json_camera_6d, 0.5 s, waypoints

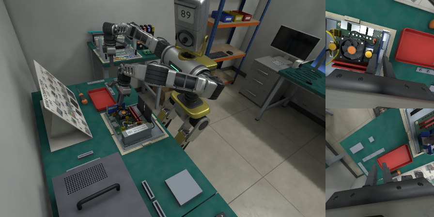R -315 -275 1123, -13 75 64, 29 65 -70, 16. L -250 -36 1051, -30 80 53, -54 -60 60, 19. Base. Camera 777, 13 -75 -64
{"right": {"position": [-0.315, -0.275, 1.123], "rotation": [0.948, -0.101, 0.302, 0.293, 0.649, -0.702], "gripper": 0.016}, "left": {"position": [-0.250, -0.036, 1.051], "rotation": [-0.789, 0.104, -0.605, -0.536, -0.597, 0.597], "gripper": 0.019}, "base": [0.000, 0.000, 0.000]}

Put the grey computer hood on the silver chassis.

{"right": {"position": [-0.315, -0.275, 1.123], "rotation": [0.948, -0.101, 0.302, 0.293, 0.649, -0.702], "gripper": 0.016}, "left": {"position": [-0.242, -0.055, 0.999], "rotation": [-0.856, -0.006, -0.517, -0.412, -0.598, 0.688], "gripper": 0.040}, "base": [0.000, 0.000, 0.000]}
